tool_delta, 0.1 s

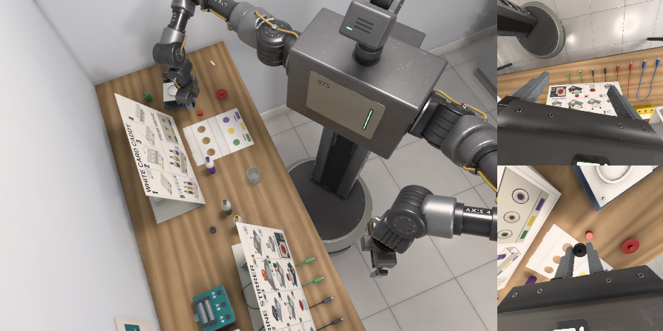R -299 1233 840, 0 100 0, 25 0 97, 24. L 265 1011 206, 0 100 0, -2 0 -100, 110. Base. Camera 1338, -5 91 42, 100 6 0

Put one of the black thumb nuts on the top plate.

R541537503500500486476 L500501500 B500500500
